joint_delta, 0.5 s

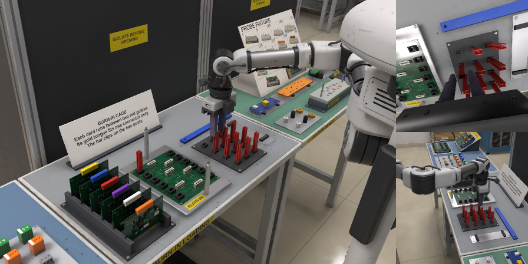R joints 51 97 -97 106 -84 81 -141, 726 17 89, -1 0 -100, 27 -96 0, 29. Torso joints 641. Base. Camera -121 686 737, 70 -49 -52, -55 -83 5

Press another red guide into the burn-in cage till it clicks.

R495485478499477484505500 B500500500
